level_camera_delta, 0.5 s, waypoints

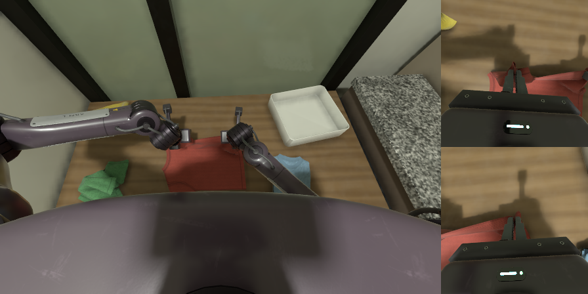R 54 660 365, -3 88 47, 100 1 4, 5. L -159 618 343, -2 88 47, 100 0 3, 5. Base. Head 0 64. Camera 725, 0 90 43, 100 0 0

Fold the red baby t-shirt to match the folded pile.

R501509485516501500502 L503518467516500501502 B500500500
